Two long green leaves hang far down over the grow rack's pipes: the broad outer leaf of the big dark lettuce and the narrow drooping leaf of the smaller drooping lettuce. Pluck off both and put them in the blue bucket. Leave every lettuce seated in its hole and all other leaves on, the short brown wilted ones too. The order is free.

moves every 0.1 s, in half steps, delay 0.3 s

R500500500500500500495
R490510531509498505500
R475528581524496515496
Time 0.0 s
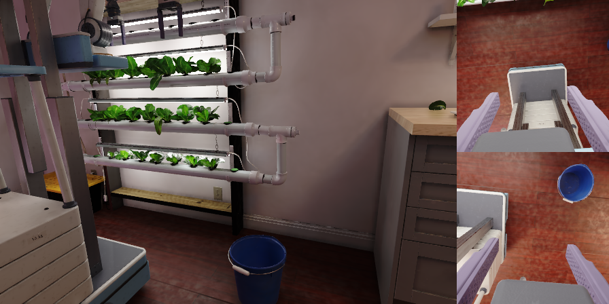C515 R442454552500600500592500461080e374364560 L345445655500600500592500461080e289365611

R460542628539494524500
R453550651546492529495
R450550659548492529500
R450548659550492531496
R449548661550492531500
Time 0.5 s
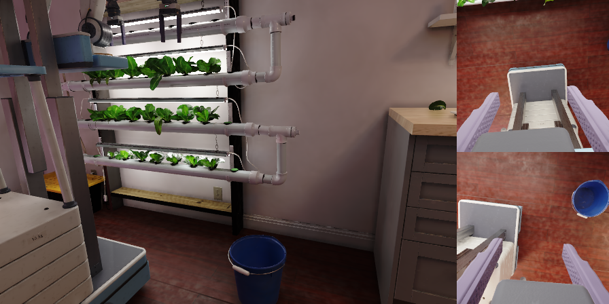C515 R437460568489598517592516465066e378365561 L345445655500600500592500461080e289365611

R450546659550492531495
R450546659550492529500
R450544657550492529495
R450544657550492529500
R452542655550492531496
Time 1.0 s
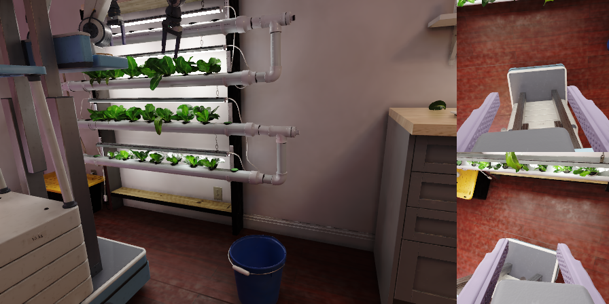C515 R427470601468582547587545481057e392370565 L345445655500600500592500461080e289365611

R452542655550492531500
R452542655550492531495
R452542653550492529500
R452542653550494529496
R453540651550494529500
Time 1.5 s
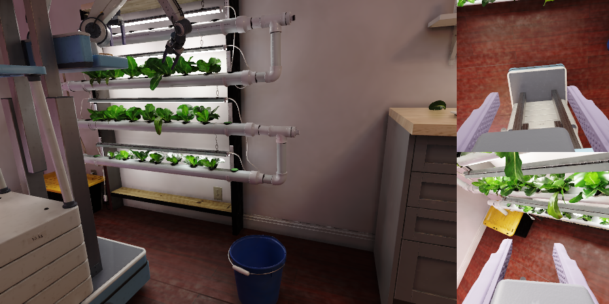C515 R417479632449553568575565505043e411383578 L345445655500600500592500461080e289365611

R455540651550494531495
R455540649550494531500
R455542647550494531500
R464534616541494524500
R476520571
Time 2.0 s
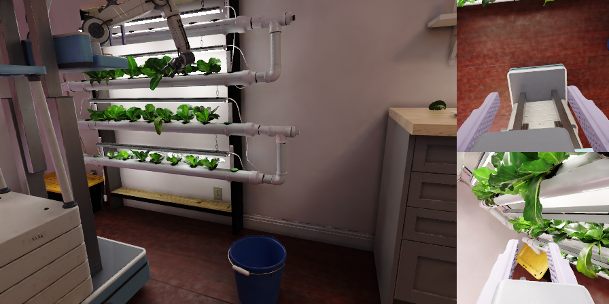C515 R408487663438515577559573534034e422409600 L345445655500600500592500461080e289365611

R490508529511500506500
hold
R500500502
hold
hold
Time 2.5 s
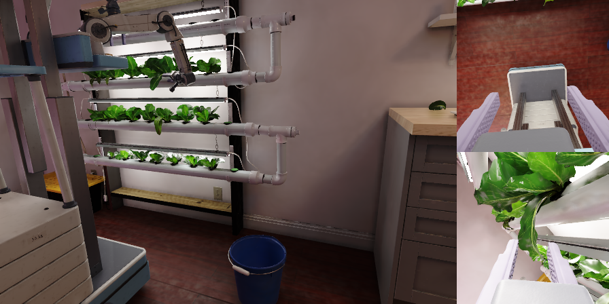C515 R403491678435495576551571548034e422427612 L345445655500600500592500461080e289365611

R497498504
R489494523
R476488543
R466484558502500500500
R461484561502500502496
R464488556
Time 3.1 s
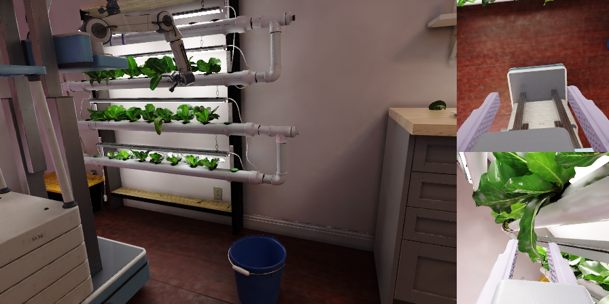C515 R402490681435495576551572548034e420426614 L345445655500600500592500461080e289365611

R465492548500500500493
R466496542
R469496536
R478498525
R488498514
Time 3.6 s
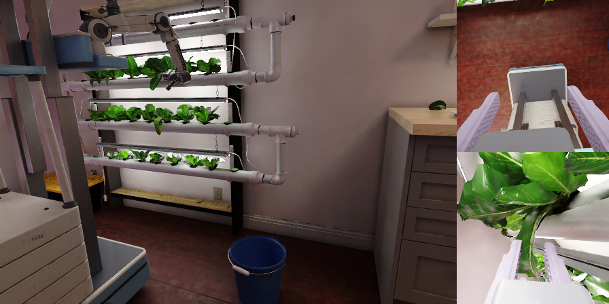C515 R394488692435494576550572549026e413426620 L345445655500600500592500461080e289365611

hold
R500500502500500500474
R500500500
hold
hold
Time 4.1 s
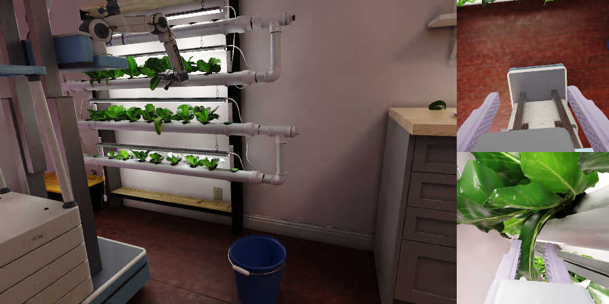C515 R391488696435494576550571548022e411426623 L345445655500600500592500461080e289365611

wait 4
R502498498
hold
hold
R499500492
R496498485
R495496481502502500500
R495494479504500499500
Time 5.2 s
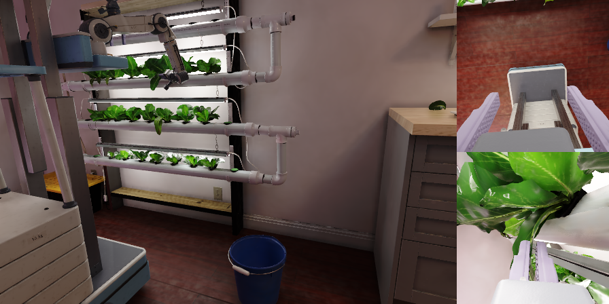C515 R391488696435494576550572549006e411426623 L345445655500600500592500461080e289365611

R497492481508500497500
R497490492513500496500
R497492495511500495500
R498494498
hold
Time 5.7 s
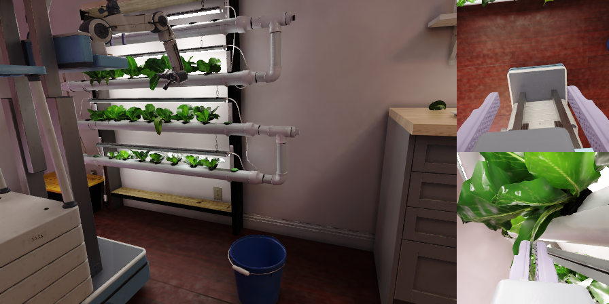C515 R391487693435492576552569551006e412425622 L345445655500600500592500461080e289365611

hold
hold
hold
R498500502
hold
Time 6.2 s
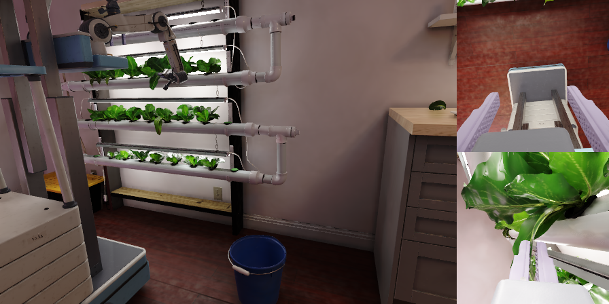C515 R390486693435491576553567553006e412425622 L345445655500600500592500461080e289365611

hold
hold
hold
R495498467
R487496432
R483494403
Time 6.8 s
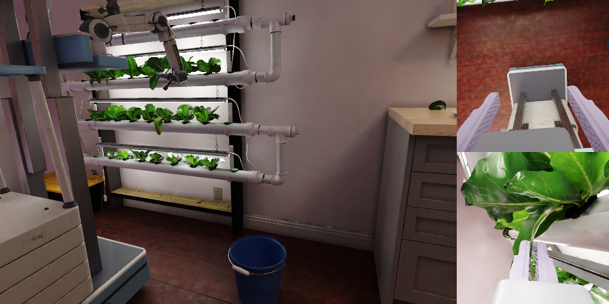C515 R390486693435491576553567553006e411425622 L345445655500600500592500461080e289365611

R483494393
R489494391
R503496389498498498500
R532498385489500488500
R563502384479504477500
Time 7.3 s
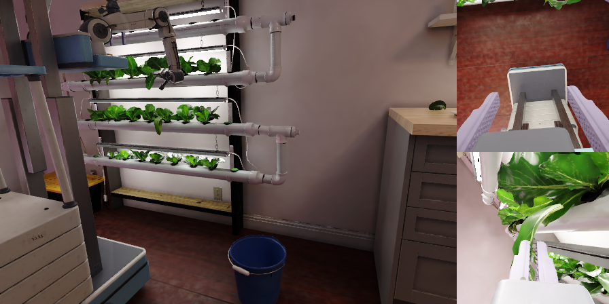C515 R387485676436491576553567552006e416419615 L345445655500600500592500461080e289365611

R595504386470506468500
R616506391467508463500
R630508395465508461500
R635508398465508461500
R639506398465508461500
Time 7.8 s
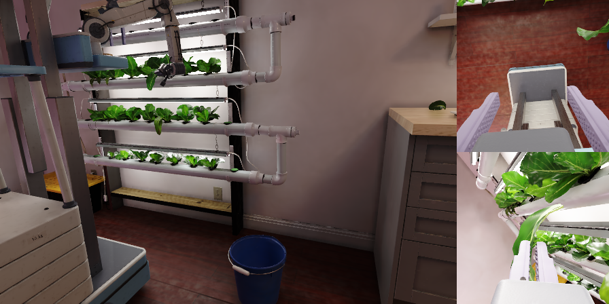C515 R400485653438511578564565542006e424407595 L345445655500600500592500461080e289365611

R639506398465508461500
R640506396463510461500
R640504396463510461500
R640504396465510461500
R640504396465508461500
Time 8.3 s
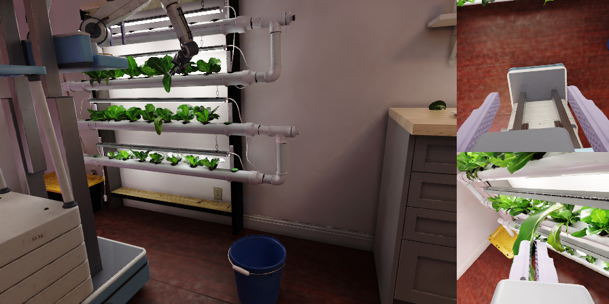C515 R427487631450545574582553523006e422395576 L345445655500600500592500461080e289365611

R642504395465508461500
R640502394465508461500
R640500394465510461500
R640500394465510461500
R642500395465510461500
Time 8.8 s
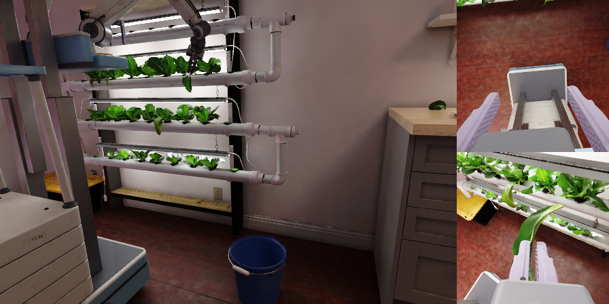C515 R456488610471573562594532507006e421391566 L345445655500600500592500461080e289365611

R642498393465510461500
R640498392465510461500
R640496392465510461500
R640496392465508461500
R642496393465508461500
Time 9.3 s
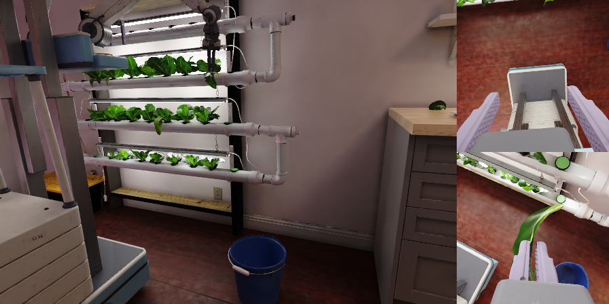C515 R485488587497590543600506496006e423394561 L345445655500600500592500461080e289365611

R642496393465508461500
R640494392465510461500
R640494392465510461500
R633492399467508463500
R595494428478506473500
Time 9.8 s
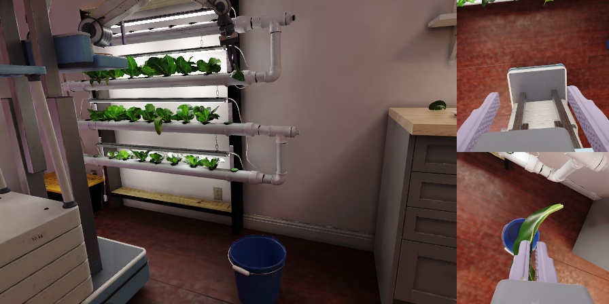C515 R513487565524595519597477492006e429402557 L345445655500600500592500461080e289365611

R552498461
R518500488495502493500
hold
R500502502
hold
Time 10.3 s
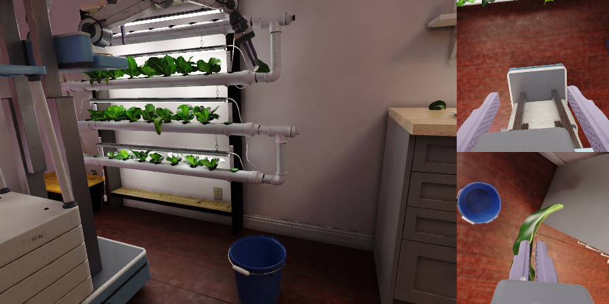C515 R531485551540591503591460492006e434412555 L345445655500600500592500461080e289365611

R498502500
R500506500 L500506500
R500514500e500516500 L500512500e500514500
R500522500e500526500 L498522500e500524500
R500530500e500536500 L500530500e498534500
R500538500e500540500 L500538500e498540500
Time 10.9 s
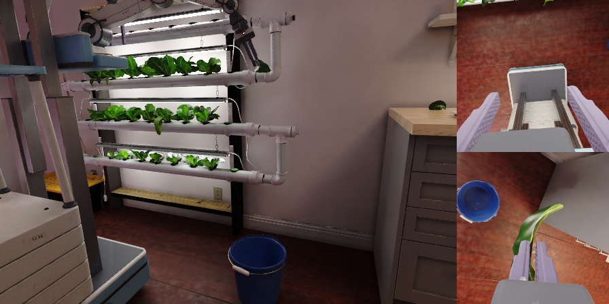C515 R531486551541591503591460493006e434412556 L345446655500600500592500461080e289365611

R500544500e500548500 L500546500e500546500
R500554500e500554500 L500554500e500552500
R500562502e502558500 L500562500e502556500
R500566500e502560500 L500566500e502556502
R498564500e502558500 L500564500e502556502
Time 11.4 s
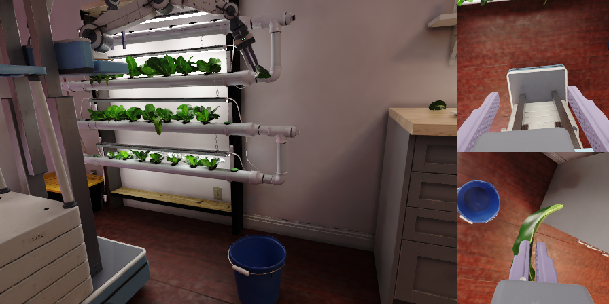C515 R531493551540591503591460493006e434421555 L345453655500600500592500461080e289374611

R498562500e500558500 L500562500e500556500
R498556500e500556500 L498556500e500556500
R500554500e500556500 L498556500e500556500
R500554500e500556500 L500554500e500554500
R500554500e500556500 L500554500e500554500
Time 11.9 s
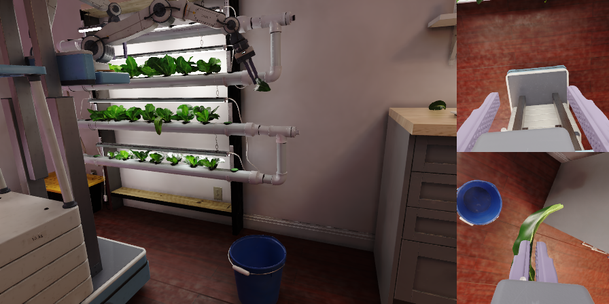C515 R531506551540591503591460493006e434433555 L345466655500600500592500461080e289385611

R500554500e500556500 L500554500e500554500
R500554500e500556500 L500554500e500554500
R500552500e500556500 L500554500e500554500
R500556500e500556500 L500556500e500554500
R500556500e500556500 L500554500e500554500
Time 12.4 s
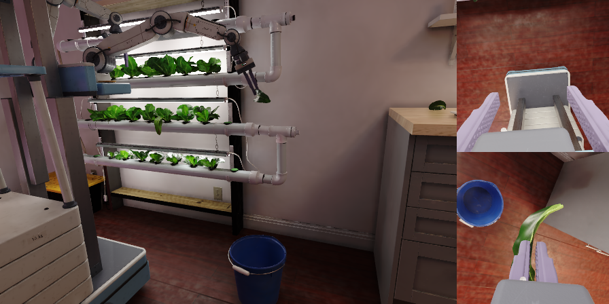C515 R531518551540591503591460493006e434444555 L345477655500600500592500461080e289397611

R500554500e500554500 L500554500e500554500
R498552500e500554500 L500552500e500554500
R498554500e500556500 L498556500e500554500
R500554500e500556500 L498556500e500556500
R500554500e500556500 L500554500e500556500
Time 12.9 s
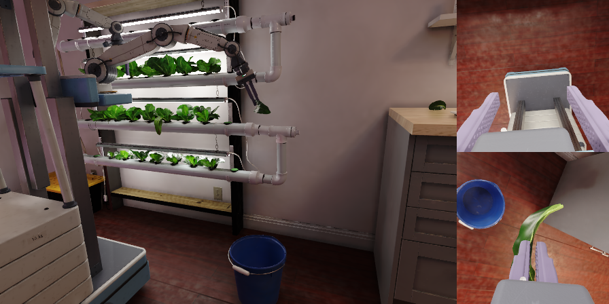C515 R531529551540591503591460493006e434455555 L345489655500600500592500461080e289408611

R500552500e500556500 L500552500e500556500
R500556500e500556500 L500554500e500556500
R500556500e500556500 L500556500e500556500
R500558500e500558500 L500558500e500556500
R500554500e500556500 L500556500e500556500
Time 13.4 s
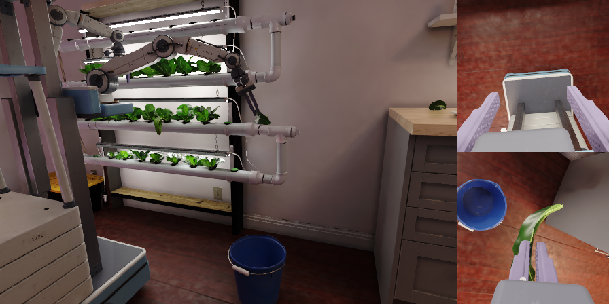C515 R531540551540591503591460493006e434467555 L345500655500600500592500461080e289419611

R500556500e500556500 L500556500e500556500
R500556500e500556500 L500556500e500556500
R500558500e500556500 L500556500e500556500
R500554500e500556500 L500554500e500556500
R498556500e500556500 L500556500e500556500
